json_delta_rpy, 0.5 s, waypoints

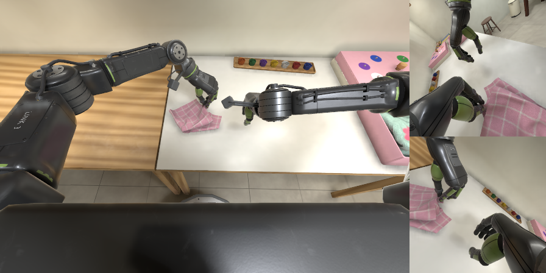R 423 -149 83, -1 1 -100, 100 -10 -1, 28, tips 15 25 124, 21 69 125, 4 69 125, -13 69 122, -27 71 109. L 508 -8 57, 0 1 -100, 15 99 1, 0, tips 14 -39 124, 22 -51 126, 4 -45 123, -13 -47 122, -28 -49 109. Base. Head 0 62. Camera 88 -1 568, 47 0 -88, 0 -100 0

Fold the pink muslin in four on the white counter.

{"right": {"position": {"x": 2.6, "y": 6.1, "z": -1.2}, "thumb": {"thumb_x": 0.1, "thumb_y": -0.5, "thumb_z": 0.6}, "index": {"index_x": 0.0, "index_y": -0.3, "index_z": 0.7}, "middle": {"middle_x": 0.0, "middle_y": 0.2, "middle_z": 0.1}, "ring": {"ring_x": -0.3, "ring_y": -0.5, "ring_z": 0.0}, "little": {"little_x": -0.5, "little_y": -0.7, "little_z": 0.2}}, "left": {"position": {"x": 2.4, "y": 9.6, "z": 10.7}, "rotation": {"roll": 0.1, "pitch": 0.1, "yaw": 0.5}, "thumb": {"thumb_x": 2.7, "thumb_y": -17.5, "thumb_z": -6.5}, "index": {"index_x": -1.6, "index_y": 11.4, "index_z": -4.2}, "middle": {"middle_x": 0.1, "middle_y": 0.9, "middle_z": -0.5}, "ring": {"ring_x": 0.0, "ring_y": 0.1, "ring_z": 0.0}, "little": {"little_x": 0.2, "little_y": -0.6, "little_z": 0.0}}, "base": {"forward": 0.0, "left": 0.1, "turn_left": 0.0}}
